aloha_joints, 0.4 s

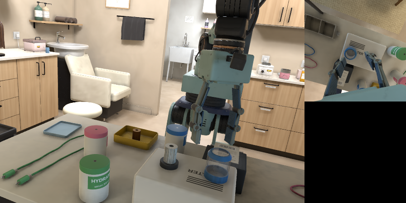R joints -28 57 -40 57 -145 -71 -41, 691 114 1058, 9 2 -100, 56 -83 4, 72. Torso joints 447. Base. Camera 1230 146 1275, -91 -31 -28, -35 93 9
[-0.483, 0.997, -0.698, 0.995, -2.526, -1.241, -0.713, 0.52, 0.447, 0.000, 0.000, 0.000]

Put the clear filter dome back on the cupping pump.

[-0.446, 1.112, -0.723, 0.761, -2.504, -1.433, -0.786, 0.55, 0.447, 0.000, 0.000, 0.000]
